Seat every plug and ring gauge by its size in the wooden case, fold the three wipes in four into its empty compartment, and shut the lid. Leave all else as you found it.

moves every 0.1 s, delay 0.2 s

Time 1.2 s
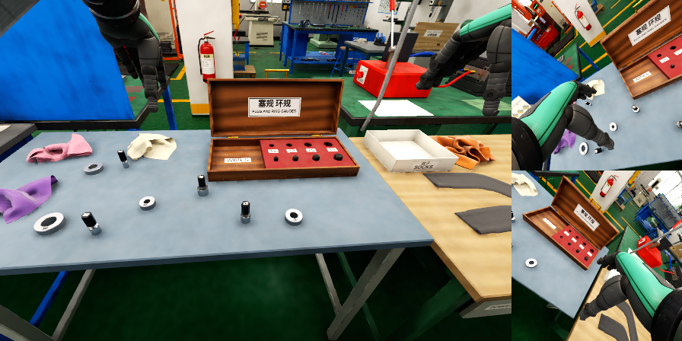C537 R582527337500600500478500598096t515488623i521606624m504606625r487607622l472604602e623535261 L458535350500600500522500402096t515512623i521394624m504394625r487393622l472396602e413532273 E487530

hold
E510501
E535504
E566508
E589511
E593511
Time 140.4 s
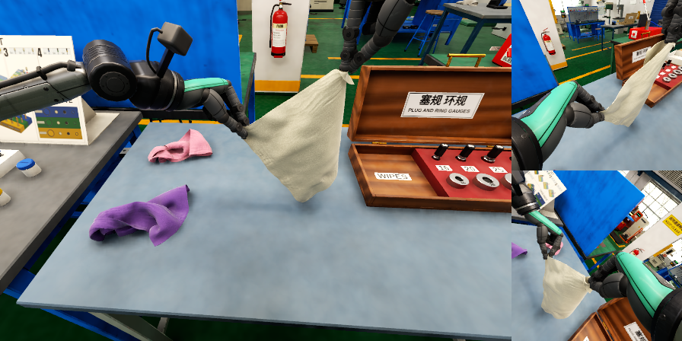C544 R537528333487597522450474583000t516543624i524549625m507545624r490543556l478541551e618523257 L495558337556582492468513406000t515462626i523451625m505456624r490457556l478458551e388533271 E504536

R502505493 L494484492507498510500
R502506493 L495484492506498510500
R501506493 L496484492506498510500
R501505494 L496485492506498510500
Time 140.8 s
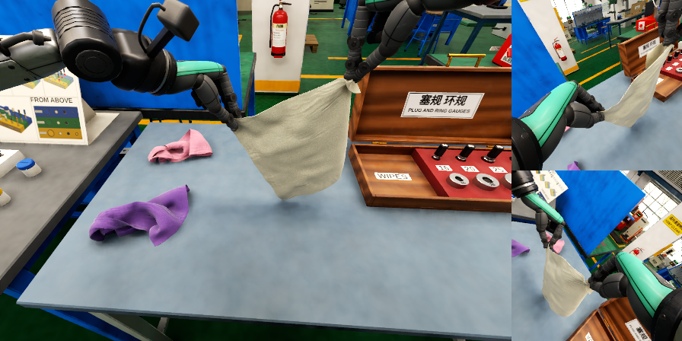C544 R538530330487597522450474583000t516543624i524549625m507545624r490543556l478541551e620525254 L492552334543590503469517407000t515462626i523451625m505456623r490457556l478458551e388529270 E504536

R501505494500501500500 L497486493505498510500
R500505494 L497486493505499509500e503488502
R500505495 L498487493505499508500e504488502
R499504495 L498488494505498508500e504489503
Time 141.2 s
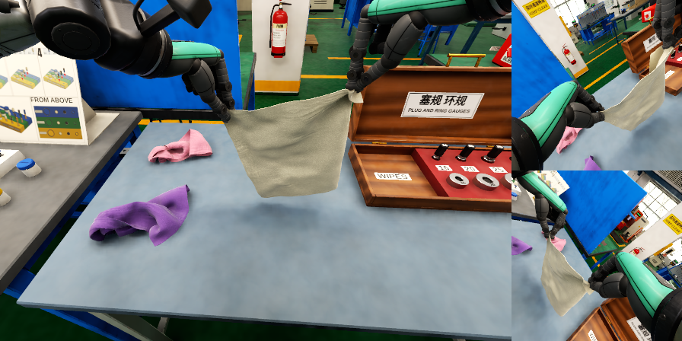C544 R539533327487597522450474583000t516543624i524549625m507545624r490543556l478541551e621526251 L489545331529595512469521407000t515462626i523451625m505456623r490457556l478458551e389525272 E504536

R499504496 L499489495504498507500
R499504496 L499491495503499506500
R499503496 L499491495503499505500
R499502497 L499492496503499505500
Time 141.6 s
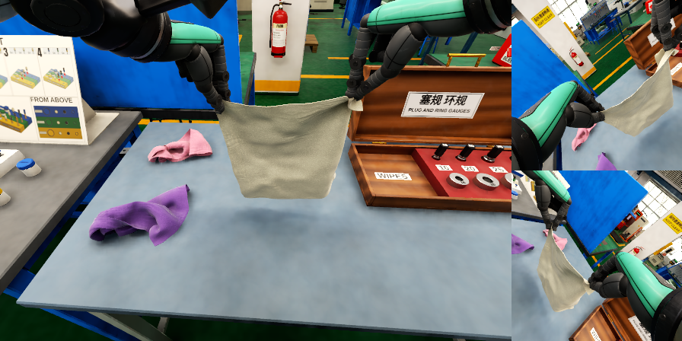C544 R538535325487597522451474583000t516543624i524549625m507545624r490543556l478541551e622526250 L488540329517597519469524408000t515462626i523451625m505456623r490457556l478458551e391520273 E504536

R499502498 L500494497503499504500
R499502498 L500496498502499503500
hold
hold
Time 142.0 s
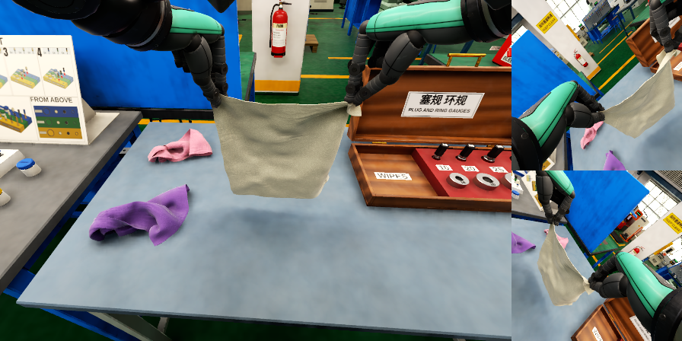C544 R538536323487597522451474583000t516543624i524549625m507545624r490543556l478541551e622527249 L487537327510597524468526409000t515462626i523451625m505456623r490457556l478458551e393517274 E504536

L500499500
hold
hold
hold
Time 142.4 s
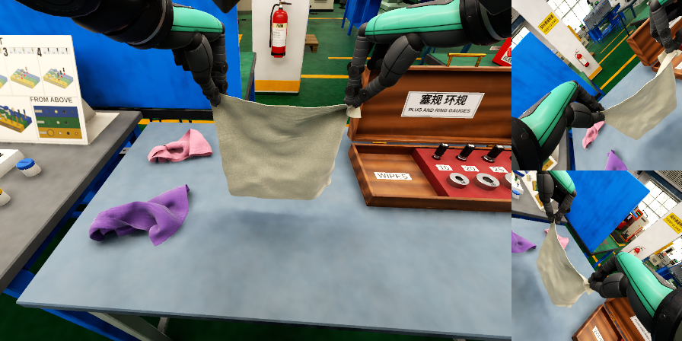C544 R538536323487597522451474583000t516543624i524549625m507545624r490543556l478541551e622527249 L487536327509597525469526409000t515462626i523451625m505456623r490457556l478458551e393517274 E504536

hold
hold
hold
hold
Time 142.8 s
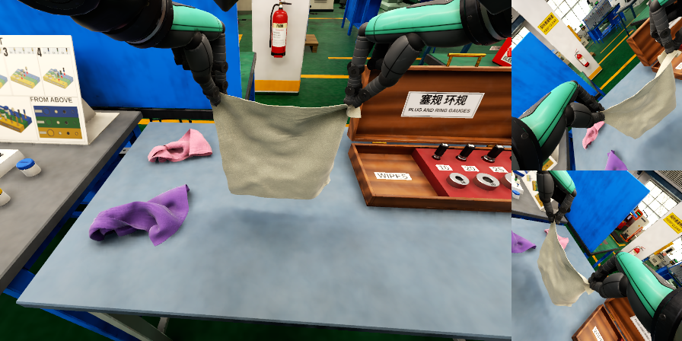C544 R538536323487597522451474583000t516543624i524549625m507545624r490543556l478541551e622527249 L487536327509597525469526409000t515462626i523451625m505456623r490457556l478458551e393517274 E504536

R500501501 L500502501
R500504502 L500504502
R501508505 L499508504
R502511507 L499511507
R502512509 L499512509
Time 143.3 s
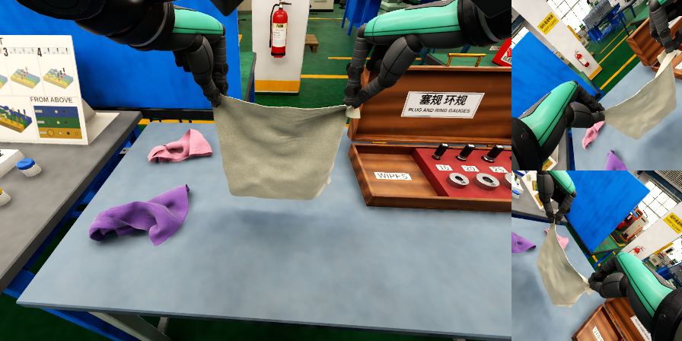C544 R538537324487597522451474583000t516543624i524549625m507545624r490543556l478541551e622527249 L487537327509597525469526409000t515462626i523451625m505456623r490457556l478458551e393517274 E504536

R502513511500500501500 L500513511
R501513513 L500513514
R501512516e498502505 L501512516
R501511518e497499506 L501511517
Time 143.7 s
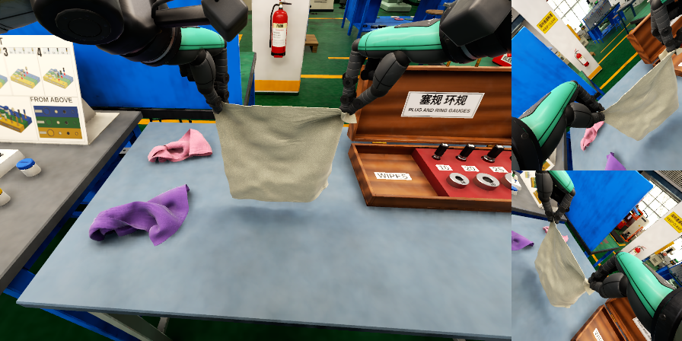C544 R539542328487597522451474583000t516543624i524549625m507545624r490543556l478541551e622529250 L487542331509597525469526409000t515462626i523451625m505456623r490457556l478458551e393519275 E504536

R501512518e496501507 L501513517
R501512517e496505508 L501512517
R501513517 L501513517
R501514517 L501514517e505503505
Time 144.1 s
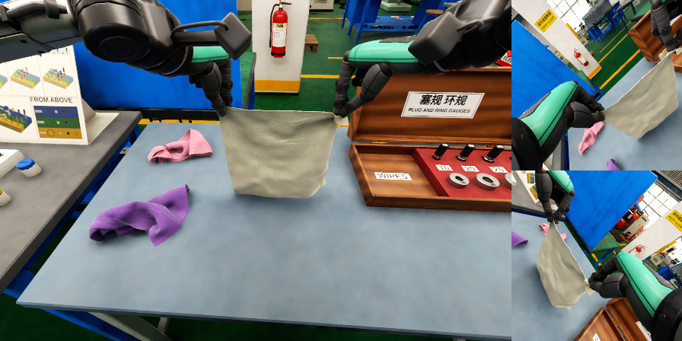C544 R539548335486597522451474583000t516543624i524549625m507545624r490543556l478541551e621530252 L487548339509597524468526409000t515462626i523451625m505456623r490457556l478458551e395522277 E504536

R501513517 L501513517
R501514516 L501513516
R501514515 L501515515
R501514516 L501514516
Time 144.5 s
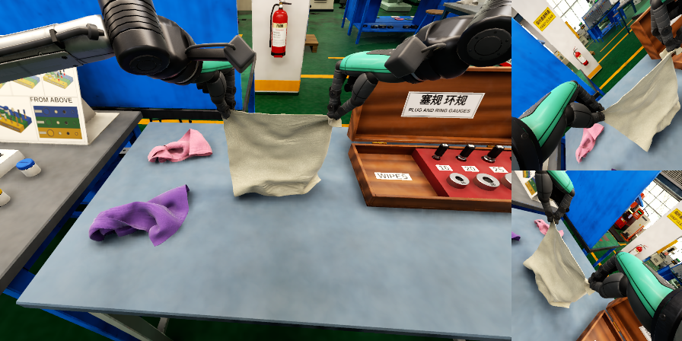C544 R539554342486597522451474583000t516543624i524549625m507545624r490543556l478541551e619532256 L488554346509597524469526409000t515462626i523451625m505456623r490457556l478458551e396524279 E504536

R501515516 L501515516
R501514516 L501514516
R501514516 L501514516
R501514516 L501514516
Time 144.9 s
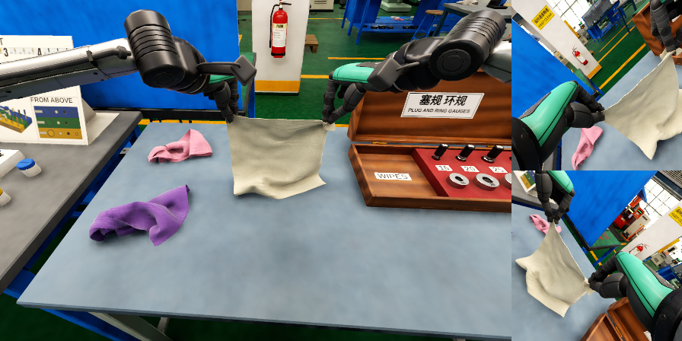C544 R540560350486597522451474583000t516543624i524549625m507545624r490543556l478541551e617534259 L489561353509597524468526409000t515462626i523451625m505456623r490457556l478458551e399527281 E504536

R501514516 L501514516
R501514516 L501514516
R501513514 L501513514
R501509511 L501510510
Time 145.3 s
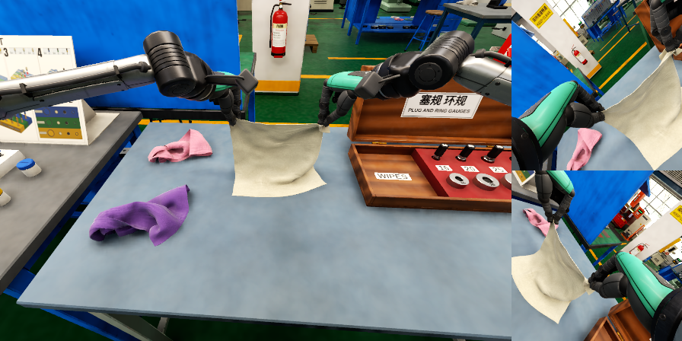C544 R541567357487597522451474583000t516543624i524549625m507545624r490543556l478541551e614537263 L489567360509597524468526409000t515462626i523451625m505456623r490457556l478458551e402529284 E504536

R500505506 L500505506
R500502502 L500502503
hold
R500500500
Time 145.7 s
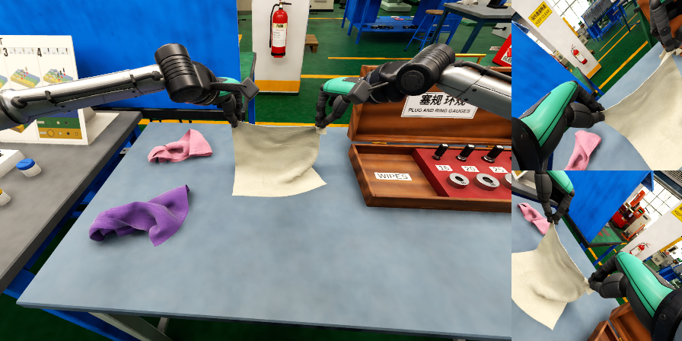C544 R541571362487597522451474583000t516543624i524549625m507545624r490543556l478541551e612539265 L489571365509597524468526409000t515462626i523451625m505456623r490457556l478458551e404531285 E504536

hold
hold
R500499501 L500499502e501496501
R500500504 L500500505
R501501508e496498505 L501500511
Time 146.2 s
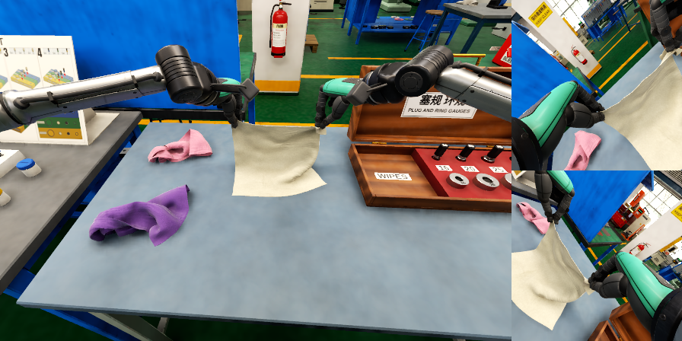C544 R541572362487597522451474583000t516543624i524549625m507545624r490543556l478541551e612539265 L489572366509596525468526409000t515462626i523451625m505456623r490457556l478458551e404532286 E504536

R501501512e494497506 L501501515
R501502515 L501501518
R502502516 L500501519
R502503516 L501501519
